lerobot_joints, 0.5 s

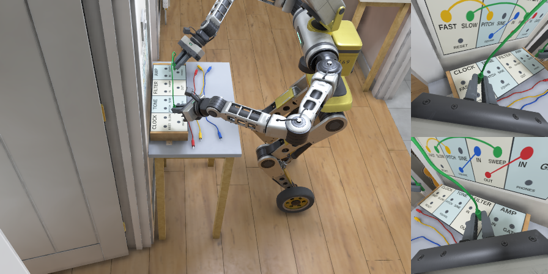R joints 99 28 -111 92 -129 28 55, 609 -14 124, 67 48 -57, 61 -79 4, 10. L joints 80 60 -84 90 -84 31 -14, 613 245 125, 67 -49 -56, -60 -80 -2, 10. Torso joints 313. Base. Camera 636 1367 1293, -8 -64 -76, -100 6 6
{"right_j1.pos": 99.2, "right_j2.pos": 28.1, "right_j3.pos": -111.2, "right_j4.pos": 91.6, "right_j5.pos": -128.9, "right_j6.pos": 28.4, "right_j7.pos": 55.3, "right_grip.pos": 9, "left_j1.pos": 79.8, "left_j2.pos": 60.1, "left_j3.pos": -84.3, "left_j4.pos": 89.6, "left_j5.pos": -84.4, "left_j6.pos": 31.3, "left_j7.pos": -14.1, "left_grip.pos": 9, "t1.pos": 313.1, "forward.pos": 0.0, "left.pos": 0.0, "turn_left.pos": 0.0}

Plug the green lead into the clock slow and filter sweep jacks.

{"right_j1.pos": 87.2, "right_j2.pos": 21.7, "right_j3.pos": -104.6, "right_j4.pos": 78.7, "right_j5.pos": -142.8, "right_j6.pos": 24.8, "right_j7.pos": 62.1, "right_grip.pos": 0, "left_j1.pos": 73.4, "left_j2.pos": 51.8, "left_j3.pos": -83.0, "left_j4.pos": 80.0, "left_j5.pos": -82.4, "left_j6.pos": 22.7, "left_j7.pos": -19.0, "left_grip.pos": 0, "t1.pos": 313.1, "forward.pos": -0.1, "left.pos": 0.1, "turn_left.pos": 0.0}
